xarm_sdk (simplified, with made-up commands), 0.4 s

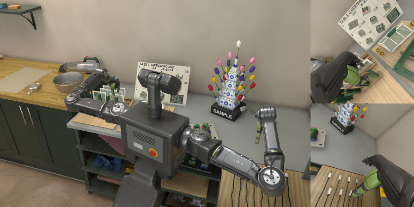R 332 -418 255, 0 0 -100, 100 0 0, 96, tips 15 -12 123, 21 106 124, 4 106 125, -13 107 122, -28 104 102. L 390 573 174, 0 0 -100, -100 -9 0, 18, tips 15 -24 125, 15 -71 126, 7 -43 74, -10 -40 66, -21 -39 59. Base. Camera -782 -531 1065, 71 47 -53, 54 -84 -1
right.set_servo_cartesian([331.7, -417.5, 255.2, -180.0, 0.1, 90.0])
right.set_gripper_position(850)
right.move_thumb(15.0, -12.0, 123.1)
right.move_index(21.1, 105.6, 124.2)
right.move_middle(4.0, 106.3, 125.3)
right.move_ring(-12.5, 106.7, 121.6)
right.move_little(-28.1, 104.4, 102.2)
left.set_servo_cartesian([389.6, 573.0, 174.0, -180.0, -0.1, -84.9])
left.set_gripper_position(164)
left.move_thumb(14.6, -23.5, 124.6)
left.move_index(14.9, -70.5, 125.5)
left.move_middle(6.5, -43.5, 74.0)
left.move_ring(-10.3, -40.2, 66.0)
left.move_little(-21.1, -39.4, 59.5)
base.move(0.0, 0.0, 0.0)

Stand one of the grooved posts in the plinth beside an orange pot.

right.set_servo_cartesian([331.5, -417.6, 255.1, -179.9, 0.0, 90.0])
left.set_servo_cartesian([389.3, 573.3, 160.3, -179.9, -0.1, -85.4])
left.move_thumb(14.4, -23.2, 124.8)
left.move_index(14.7, -70.6, 125.5)
left.move_middle(6.5, -43.5, 74.2)
left.move_ring(-10.4, -40.3, 66.0)
left.move_little(-21.4, -39.6, 59.5)
base.move(-0.1, 0.1, 0.0)
